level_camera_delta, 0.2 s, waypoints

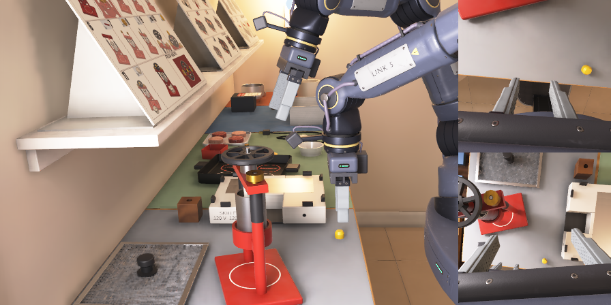R 84 201 971, -36 93 -2, -4 1 100, 102. L 188 386 877, 0 100 0, 14 0 99, 42. Base. Camera 500, -2 28 96, 100 7 0

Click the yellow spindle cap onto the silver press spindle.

R520496552501516492500 L507526547501500500500 B500500500
